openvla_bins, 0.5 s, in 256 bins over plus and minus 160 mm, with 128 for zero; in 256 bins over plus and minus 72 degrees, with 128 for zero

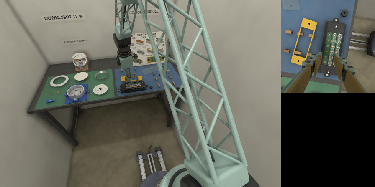R -91 -105 993, 5 65 76, 23 73 -64, 42. Camera 755, 0 -67 -74

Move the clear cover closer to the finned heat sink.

187 73 171 144 148 99 110
